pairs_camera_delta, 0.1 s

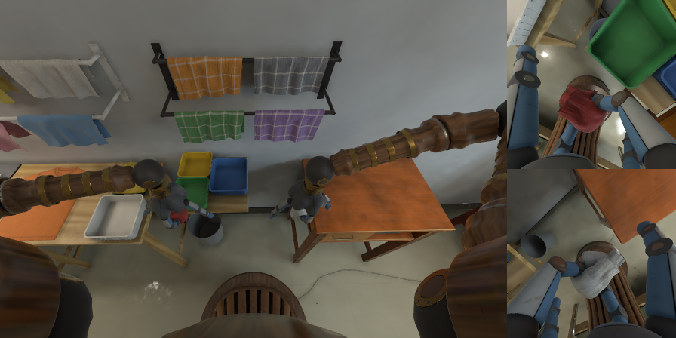R 186 167 788, 0 58 82, 17 81 -57, 10, tips 0 -16 175, 115 0 177, 0 13 174, -116 0 177. L -293 177 781, 0 58 81, 5 -81 58, 11, tips 0 9 176, 129 0 171, 0 -21 175, -124 0 174. Base. Head 0 54. Camera 860, 0 -58 -82

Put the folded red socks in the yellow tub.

R: position x=-1 y=+0 z=+0 grip=-10 thumb thumb_x=+0 thumb_y=+3 thumb_z=-2 index index_x=+1 index_y=+0 index_z=+0 middle middle_x=+0 middle_y=-6 middle_z=-3 ring ring_x=+0 ring_y=+0 ring_z=+0 | L: position x=-1 y=+0 z=+0 grip=-11 thumb thumb_x=+0 thumb_y=-2 thumb_z=-1 index index_x=+1 index_y=+0 index_z=+0 middle middle_x=+0 middle_y=+4 middle_z=-2 ring ring_x=-5 ring_y=+0 ring_z=-3 | base forward=+0 left=+6 turn_left=+0.0
